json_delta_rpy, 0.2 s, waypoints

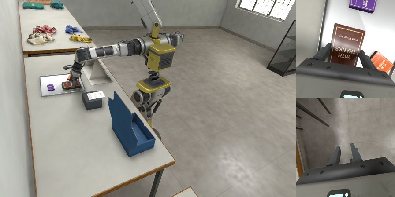R 415 -240 145, 37 -2 -93, -6 -100 0, 32. L 344 526 35, 7 34 -94, 98 -21 0, 86. Base. Camera -946 963 892, 57 -58 -58, -64 -76 14

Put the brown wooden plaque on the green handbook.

{"right": {"position": {"x": 0.3, "y": 0.1, "z": -0.2}}, "left": {"position": {"x": -0.3, "y": -0.4, "z": -7.6}, "rotation": {"roll": -0.1, "pitch": 0.1, "yaw": -0.1}, "grip": 0.96}, "base": {"forward": -0.4, "left": 0.0, "turn_left": 0.0}}
